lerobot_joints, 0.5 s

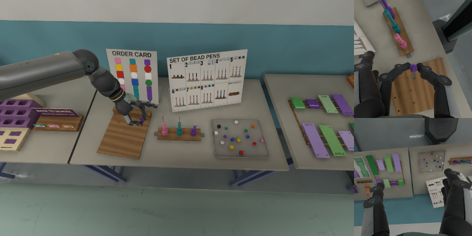R joints 2 141 -2 102 -77 50 16, 392 -501 536, 0 0 -100, 0 100 0, 126, tips 0 -75 145, 23 74 147, 0 74 147, -23 74 147. L joints 77 52 -93 102 -65 13 111, 468 173 164, -15 -43 -89, -89 45 -7, 10, tips 0 16 145, 23 -85 141, 0 -12 146, -23 -86 141. Torso joints 851. Base. Head 2 59. Camera 122 2 763, 52 2 -86, 4 -100 0
{"right_j1.pos": 2.4, "right_j2.pos": 141.1, "right_j3.pos": -1.9, "right_j4.pos": 102.3, "right_j5.pos": -77.0, "right_j6.pos": 49.9, "right_j7.pos": 16.4, "right_grip.pos": 100, "right_thumb_x.pos": 0.0, "right_thumb_y.pos": -75.3, "right_thumb_z.pos": 145.1, "right_index_x.pos": 23.0, "right_index_y.pos": 73.6, "right_index_z.pos": 146.7, "right_middle_x.pos": 0.0, "right_middle_y.pos": 73.6, "right_middle_z.pos": 146.7, "right_ring_x.pos": -23.0, "right_ring_y.pos": 73.6, "right_ring_z.pos": 146.7, "left_j1.pos": 76.8, "left_j2.pos": 51.7, "left_j3.pos": -93.2, "left_j4.pos": 101.6, "left_j5.pos": -64.9, "left_j6.pos": 12.6, "left_j7.pos": 111.3, "left_grip.pos": 8, "left_thumb_x.pos": 0.0, "left_thumb_y.pos": 15.8, "left_thumb_z.pos": 145.0, "left_index_x.pos": 23.0, "left_index_y.pos": -85.3, "left_index_z.pos": 141.3, "left_middle_x.pos": 0.0, "left_middle_y.pos": -11.8, "left_middle_z.pos": 146.1, "left_ring_x.pos": -23.0, "left_ring_y.pos": -85.5, "left_ring_z.pos": 141.3, "t1.pos": 851.4, "forward.pos": 0.0, "left.pos": 0.0, "turn_left.pos": 0.0, "pan.pos": 2.0, "tilt.pos": 58.6}

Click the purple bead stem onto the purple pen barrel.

{"right_j1.pos": 2.4, "right_j2.pos": 141.1, "right_j3.pos": -1.9, "right_j4.pos": 102.3, "right_j5.pos": -77.0, "right_j6.pos": 49.9, "right_j7.pos": 16.4, "right_grip.pos": 100, "right_thumb_x.pos": 0.0, "right_thumb_y.pos": -75.3, "right_thumb_z.pos": 145.1, "right_index_x.pos": 23.0, "right_index_y.pos": 73.6, "right_index_z.pos": 146.8, "right_middle_x.pos": 0.0, "right_middle_y.pos": 73.6, "right_middle_z.pos": 146.8, "right_ring_x.pos": -23.0, "right_ring_y.pos": 73.6, "right_ring_z.pos": 146.8, "left_j1.pos": 68.1, "left_j2.pos": 52.0, "left_j3.pos": -96.9, "left_j4.pos": 89.1, "left_j5.pos": -57.9, "left_j6.pos": 12.5, "left_j7.pos": 96.3, "left_grip.pos": 0, "left_thumb_x.pos": 0.0, "left_thumb_y.pos": 11.5, "left_thumb_z.pos": 143.7, "left_index_x.pos": 23.0, "left_index_y.pos": -85.3, "left_index_z.pos": 141.3, "left_middle_x.pos": 0.0, "left_middle_y.pos": -5.3, "left_middle_z.pos": 143.9, "left_ring_x.pos": -23.0, "left_ring_y.pos": -85.6, "left_ring_z.pos": 141.4, "t1.pos": 851.4, "forward.pos": 0.0, "left.pos": 0.1, "turn_left.pos": 0.0, "pan.pos": 2.0, "tilt.pos": 58.6}
